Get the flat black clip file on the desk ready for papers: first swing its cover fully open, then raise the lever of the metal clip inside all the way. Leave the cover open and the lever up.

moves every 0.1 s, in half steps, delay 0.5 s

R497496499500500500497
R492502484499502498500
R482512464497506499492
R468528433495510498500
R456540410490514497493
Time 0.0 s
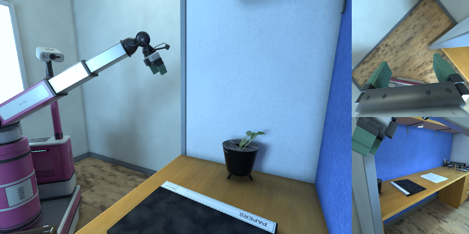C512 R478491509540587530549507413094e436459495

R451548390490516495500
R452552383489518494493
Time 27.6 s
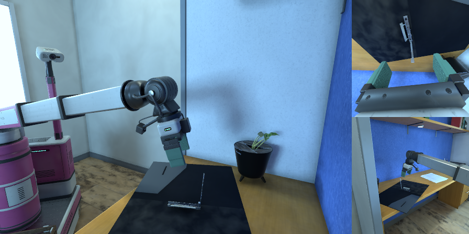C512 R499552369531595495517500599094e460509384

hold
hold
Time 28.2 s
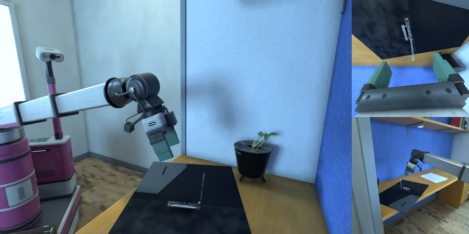C512 R496549370537593494517500599094e456508385

hold
hold
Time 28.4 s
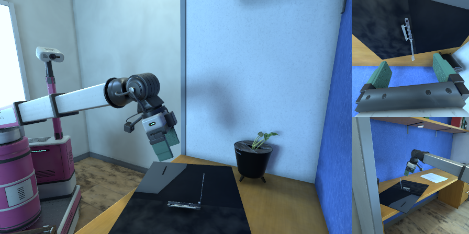C512 R496549370537593494517500599094e456508385

hold
hold
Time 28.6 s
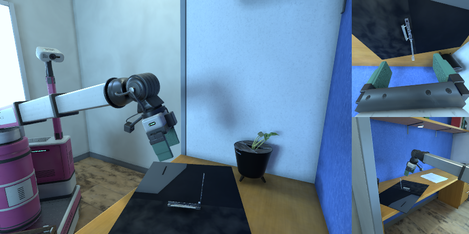C512 R496549370537593494517500599094e456508385

hold
hold
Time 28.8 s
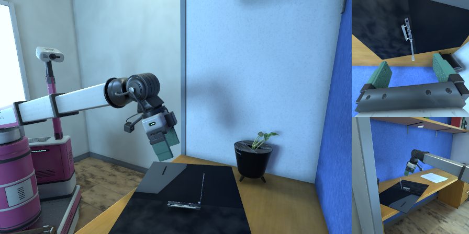C512 R496549370537593494517500599094e456508385

done
